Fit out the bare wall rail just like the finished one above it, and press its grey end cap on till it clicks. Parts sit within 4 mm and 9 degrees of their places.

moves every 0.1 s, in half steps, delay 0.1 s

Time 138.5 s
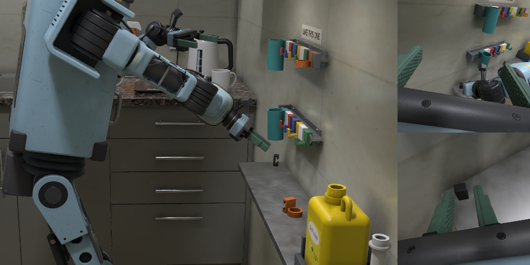C515 R565627692579557480476500403028e503572633 L513549742581507441441509420110e408592764

hold
hold
hold
hold
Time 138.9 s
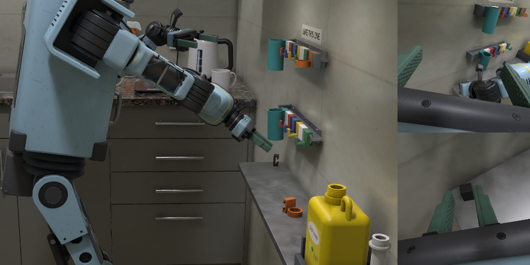C515 R566627693580557481476500403028e503572633 L513549741581507441441509420110e408592764

R507514497
R515528494
R519530493
R519520493500502500500
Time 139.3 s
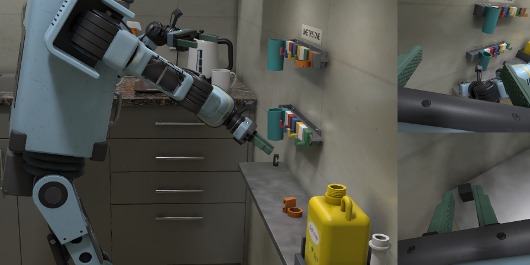C515 R568631692580557481476500403028e501572635 L513550741581507441441509420110e408592764

R511512495
R502504500500500500500
hold
R500500500500500500472
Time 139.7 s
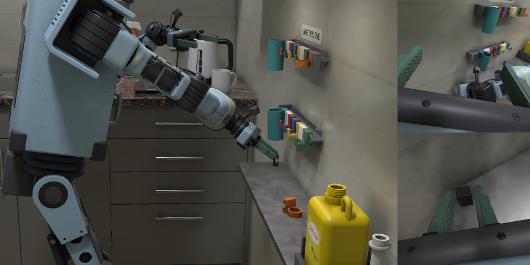C515 R570633691579557480475500403028e499572636 L513549741581507441441509420110e408592764

hold
R500500500
hold
hold
